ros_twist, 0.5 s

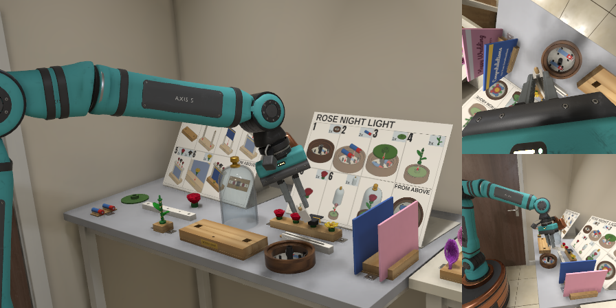R 722 -241 145, 20 -24 -95, -67 68 -31, 17. Camera -245 -1061 595, 67 70 -25, 71 -70 -9

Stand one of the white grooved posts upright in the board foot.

twist: {linear: {x: -0.029, y: 0.185, z: 0.094}, angular: {x: -0.88, y: 0.71, z: 0.68}}
gripper: {position: 0.000}
